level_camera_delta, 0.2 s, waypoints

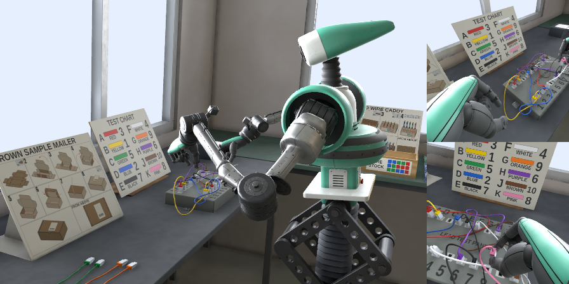R 71 532 2038, -18 88 -44, -91 3 42, 2, tips 14 34 125, 16 57 126, 7 45 64, -10 43 57, -22 41 52. L -44 435 1677, 32 87 36, 73 1 -68, 9, tips 15 -30 124, 15 -64 125, 6 -44 74, -10 -40 66, -21 -39 59. Base. Camera 635, 1 21 98, 100 -6 0

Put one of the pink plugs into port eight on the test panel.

R500510493499500500498t502509498i501491497m500500500r499500499l500500500 L500500500500500500499t500500500i500500500m500500500r499500500l500500500 B500501500
